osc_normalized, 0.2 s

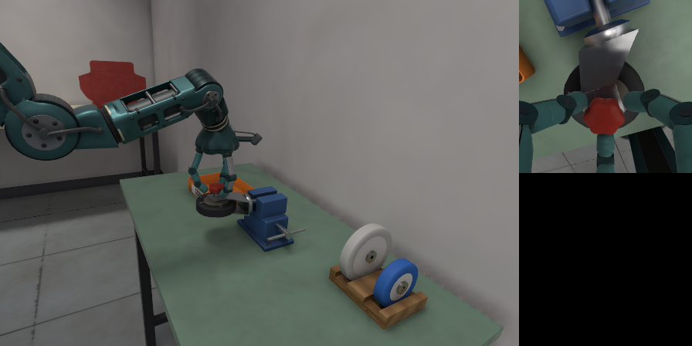R 567 50 149, 0 0 -100, -77 -64 0, 41, tips 0 -29 152, 25 14 152, -25 14 152. Base. Camera 291 -561 446, 51 78 -36, 85 -52 6

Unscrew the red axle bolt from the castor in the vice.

[0.001, 0.005, 0.000, 0.002, 0.006, -0.318, 0.70, 0.000, 0.008, 0.000, 0.000, 0.000, 0.000, 0.000, 0.000, 0.000, 0.000, 0.000, 0.000]
